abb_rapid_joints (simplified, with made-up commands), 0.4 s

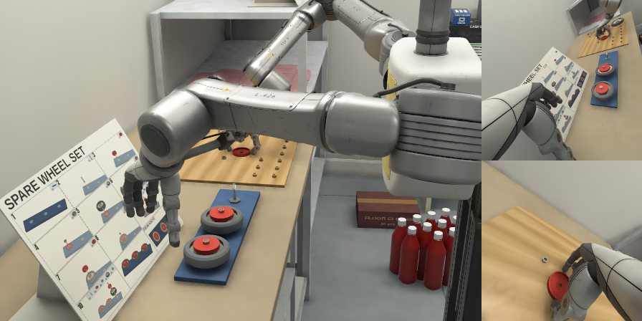R joints 92 82 -113 120 -135 51 -86, 538 -353 20, 1 0 -100, 97 -24 1, 40, tips 13 12 128, 16 90 130, 7 47 80, -11 43 71. L joints 63 111 -58 121 123 -51 -23, 500 443 231, 0 0 -100, -71 70 0, 104, tips 9 10 133, 25 -112 135, 6 -113 135, -11 -113 131. Torso joints 657. Base. Camera 186 1227 708, 20 -89 -41, -98 -20 -4
T_ROB_R: MoveAbsJ [92.0,81.9,-112.5,120.3,-134.9,50.7,-85.9], v10, fine, tool0;
T_ROB_R: g_MoveTo 40.1;
T_ROB_R: Set_thumb [12.8,12.2,128.4];
T_ROB_R: Set_index [16.2,90.0,130.2];
T_ROB_R: Set_middle [6.5,46.9,80.1];
T_ROB_R: Set_ring [-10.7,43.2,71.0];
T_ROB_L: MoveAbsJ [63.2,111.3,-57.8,120.6,123.2,-50.7,-22.8], v10, fine, tool0;
T_ROB_L: g_MoveTo 103.7;
T_ROB_L: Set_thumb [8.8,10.0,133.1];
T_ROB_L: Set_index [24.9,-112.5,134.8];
T_ROB_L: Set_middle [6.5,-112.6,135.3];
T_ROB_L: Set_ring [-11.3,-113.2,131.3];
Set_torso [656.6];
Set_base [0.0,0.0,0.0];

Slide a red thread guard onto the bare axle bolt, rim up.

T_ROB_R: MoveAbsJ [91.7,81.7,-112.6,120.1,-134.9,50.6,-85.8], v10, fine, tool0;
T_ROB_R: g_MoveTo 35.4;
T_ROB_R: Set_thumb [13.3,15.9,125.2];
T_ROB_R: Set_index [16.1,85.5,126.6];
T_ROB_R: Set_middle [7.0,46.7,79.9];
T_ROB_R: Set_ring [-10.7,43.2,71.1];
T_ROB_L: MoveAbsJ [63.3,111.2,-57.7,120.5,123.2,-50.8,-22.7], v10, fine, tool0;
Set_base [0.0,-0.2,0.0];
